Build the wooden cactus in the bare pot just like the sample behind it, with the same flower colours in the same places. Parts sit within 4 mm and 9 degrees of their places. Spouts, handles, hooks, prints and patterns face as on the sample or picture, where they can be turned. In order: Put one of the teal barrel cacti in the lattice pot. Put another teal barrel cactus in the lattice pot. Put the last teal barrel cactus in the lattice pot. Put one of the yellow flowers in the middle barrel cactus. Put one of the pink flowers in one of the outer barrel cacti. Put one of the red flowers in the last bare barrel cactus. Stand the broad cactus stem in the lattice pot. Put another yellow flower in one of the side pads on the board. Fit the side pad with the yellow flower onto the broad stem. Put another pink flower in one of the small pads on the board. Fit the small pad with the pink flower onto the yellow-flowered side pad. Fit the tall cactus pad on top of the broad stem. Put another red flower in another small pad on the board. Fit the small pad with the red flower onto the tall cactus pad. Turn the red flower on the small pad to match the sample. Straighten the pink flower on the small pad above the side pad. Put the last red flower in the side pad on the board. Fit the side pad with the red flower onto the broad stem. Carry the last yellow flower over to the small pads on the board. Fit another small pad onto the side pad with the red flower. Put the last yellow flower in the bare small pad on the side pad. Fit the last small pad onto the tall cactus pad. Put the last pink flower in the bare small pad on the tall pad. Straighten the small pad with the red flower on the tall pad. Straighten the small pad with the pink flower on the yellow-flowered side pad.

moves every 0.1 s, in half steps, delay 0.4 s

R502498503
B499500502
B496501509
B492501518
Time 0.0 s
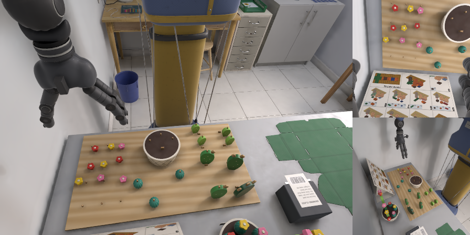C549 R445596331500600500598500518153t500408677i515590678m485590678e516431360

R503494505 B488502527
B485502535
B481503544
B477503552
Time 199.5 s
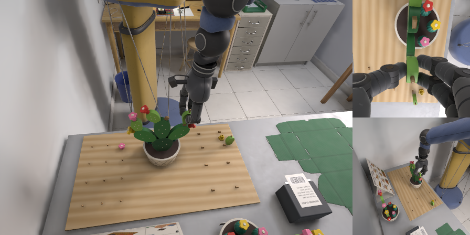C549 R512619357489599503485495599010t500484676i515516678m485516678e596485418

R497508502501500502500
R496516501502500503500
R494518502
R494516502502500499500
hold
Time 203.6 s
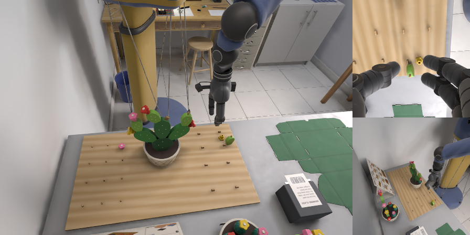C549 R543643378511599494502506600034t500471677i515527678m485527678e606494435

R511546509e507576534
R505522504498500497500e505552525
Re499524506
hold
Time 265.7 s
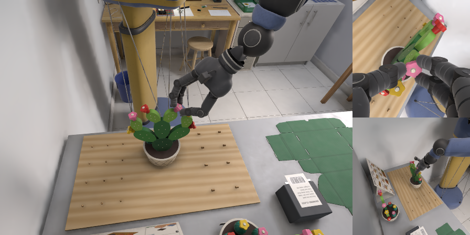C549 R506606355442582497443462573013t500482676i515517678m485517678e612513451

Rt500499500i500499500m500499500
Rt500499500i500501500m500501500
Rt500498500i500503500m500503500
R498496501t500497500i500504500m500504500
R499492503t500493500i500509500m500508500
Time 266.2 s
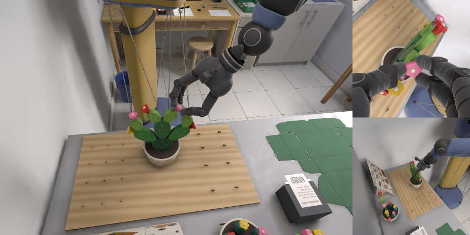C549 R506606355442582496442462572013t500482676i515517678m485517678e612513451

R505478507498504497500
R507462510496508491500i500505500m500504500
R491454511493514483500t500499500
R469454512490518478500
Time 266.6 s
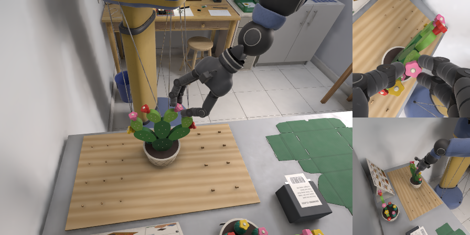C549 R506606354442582496441462572021t500478677i515520679m485521678e612513451

R455458509489522474500i500499499
R452458509492522474500
R451462507492524474500
R450466505493524476500
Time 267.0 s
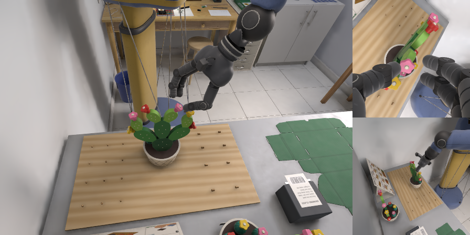C549 R506599356449586497444470577032t500472677i515527679m485526678e612506450

R445470502495524475500
R443474498495524475500
R441476495495524475500
R441476495497524475500e415430396
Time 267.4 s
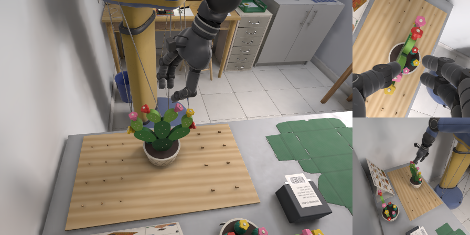C549 R496592357466594498454486588031t500472677i515526678m485526678e606489435

R443478496497524475500e405432398
R443478496498524477500
R449482497502520482500
R457482498501514487500
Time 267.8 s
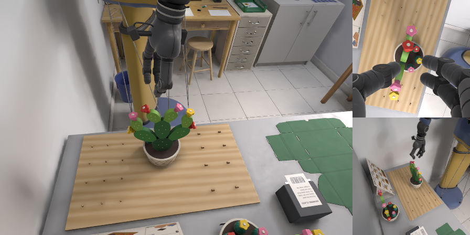C549 R485587356484599499468496595031t500472677i515526678m485526678e592474415

R476488500500506493500
hold
hold
R501498504
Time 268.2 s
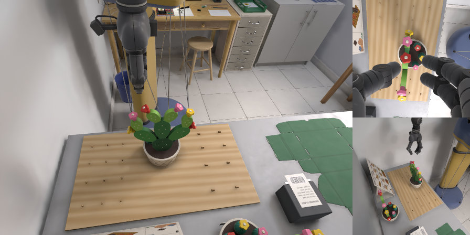C549 R475584355499600500483499599031t500472677i515526678m485526678e573461396

hold
hold
hold
R497498502
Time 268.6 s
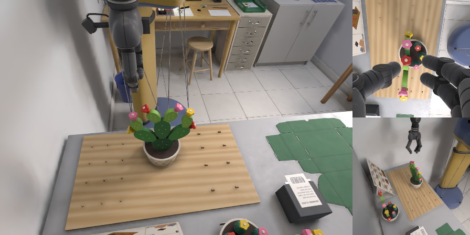C549 R473583355501600500485500599031t500472677i515526678m485526678e568459392

hold
hold
hold
R496492501500502493500t500499500i500502500m500502500e470478484
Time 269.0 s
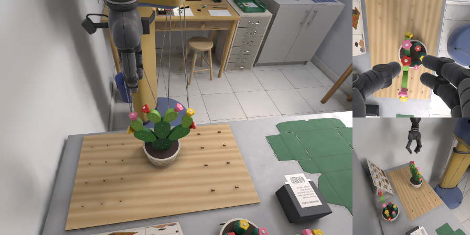C549 R473583355501600500485500599031t500472677i515526678m485526678e568459392

R493494497503502486500e437452468
R492510496504504478500e398434451
R494530495504504471500t500499500e369434438
R495540493503506469500e355446435
R498540494503506469500e358470436
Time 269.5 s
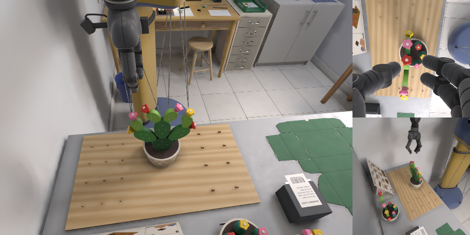C549 R473583354504600500486500599032t500472677i515526678m485527678e566457391

R501538497503504469500e356484439
R504538499504504471500e355490445
R507536503504504478500e387502457
R509528503503502486500
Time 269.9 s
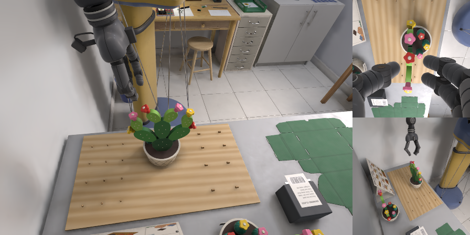C549 R473589353522598503488499599034t500471677i515527678m485528678e540443380

R508514504
hold
hold
R497498502
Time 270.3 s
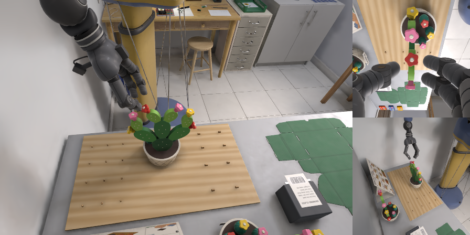C549 R475598352542590506491498600034t500471677i515527678m485528678e514440369

R497502502
R505514504
R516530506
R526550506
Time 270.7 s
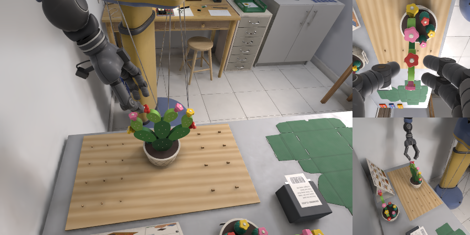C549 R476599352543590506491498600034t500471677i515527678m485528678e511441368

R529562507
R523550506
R513528505
R505510507
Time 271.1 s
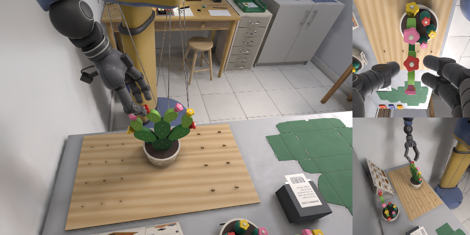C549 R478605352543590506491498600034t500471677i515527678m485528678e511443367

hold
hold
R498496501
hold
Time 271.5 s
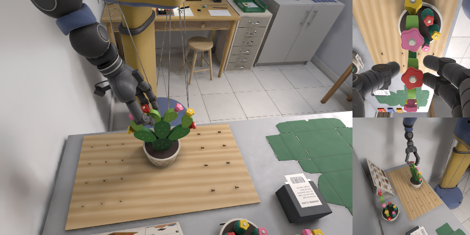C549 R483614353543590506491498600034t500471677i515527678m485528678e511449364

hold
R499498503
hold
R499496503
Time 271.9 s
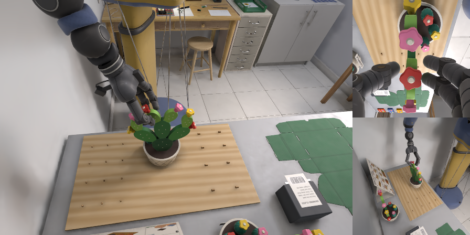C549 R483614353543590505491498600034t500471677i515527678m485528678e511449364

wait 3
Rt500505500i500496500m500495500
hold
Rt500505500i500496500m500495500
Rt500505500i500496500m500495500
Rt500505500i500496500m500495500
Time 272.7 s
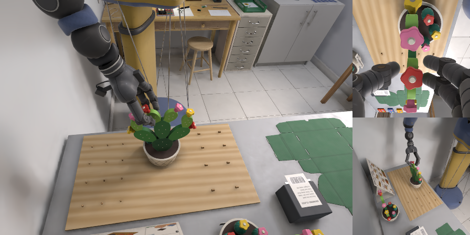C549 R483614353543590506491498600034t500471677i515527678m485528678e511449364

Rt500505500i500496500m500495500
Rt500505500i500496500m500495500
Rt500505500i500496500m500494500
Rt500500499i500496501m500499500
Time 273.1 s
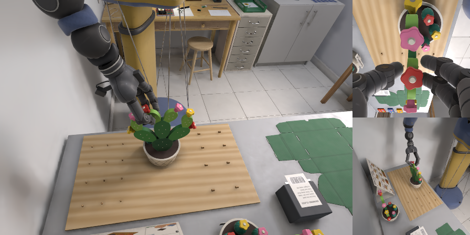C549 R483614353543590506491498600025t500476677i515523678m485523678e511449364

Rt500501499i500501500m500498499
Rt500509497i500495498m500492497
Rt500518493i500490495m500487495
Rt500522490i500484494m500482493
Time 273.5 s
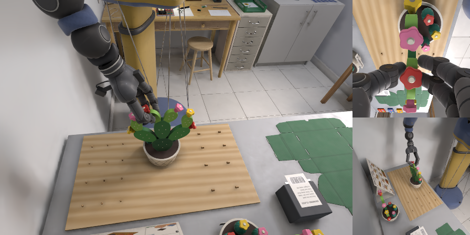C549 R483614353543590506491498600013t500482677i515518678m485517679e511449364

hold
Rt500520491
Ri500485494
hold
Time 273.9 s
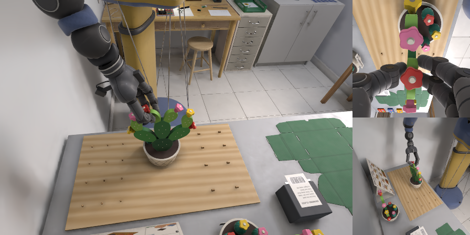C549 R483614353543590506491498600011t500484676i515517678m485517678e511449364

hold
hold
hold
R498496504
hold
hold
hold
R497496502500494500500
R498496501500490500500
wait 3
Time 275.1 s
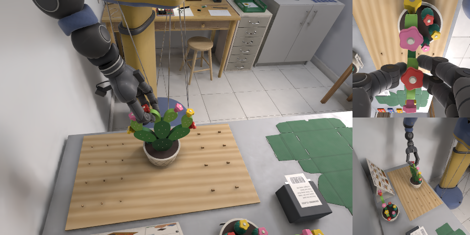C549 R483614353543590506491498600010t500484676i515517678m485517678e511449364

R498496501500494500500
R498496501500490500500
R498496501500492500500
hold
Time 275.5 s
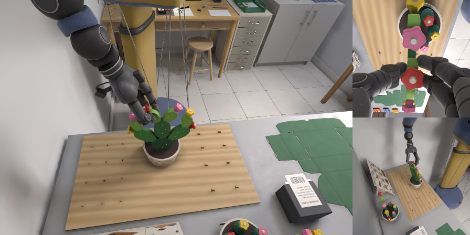C549 R483614353543590508487498599010t500484676i515517678m485516678e511449364

hold
R499496503500496500500
R498496501500492500500
R498496501500492500500
